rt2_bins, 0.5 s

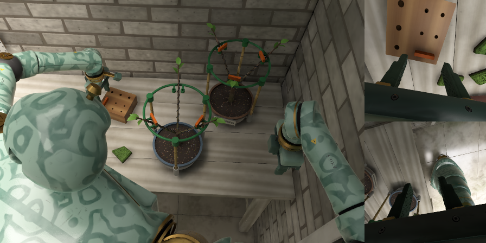R 390 -320 416, 0 0 -100, -88 -47 0, 46. L 462 385 116, 0 -1 -100, -99 -17 0, 61. Base. Camera -48 -284 1218, 44 26 -86, 51 -86 0

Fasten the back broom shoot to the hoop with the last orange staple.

0 128 128 128 128 128 128 148 129 128 105 128 126 126 114 128 128 128
